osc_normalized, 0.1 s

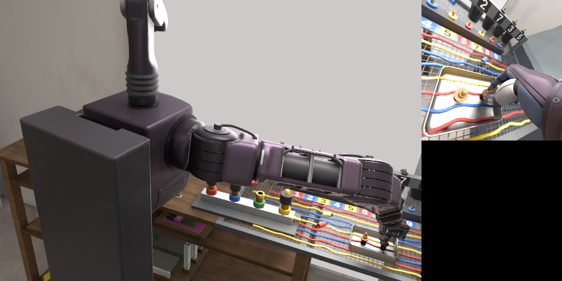R 522 -492 40, 0 0 -100, 93 -38 0, 1, tips 13 30 104, 13 52 105, 6 37 56, -8 35 50, -18 34 46. Base. Camera -490 -497 773, 76 46 -45, 54 -84 5

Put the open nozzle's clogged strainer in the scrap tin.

[0.000, 0.000, 0.000, 0.000, 0.000, 0.000, 1.00, 0.000, -0.011, 0.005, -0.003, 0.012, 0.006, 0.000, 0.000, 0.000, 0.000, 0.000, 0.000, 0.000, 0.000, 0.000, 0.000, 0.000, 0.000]
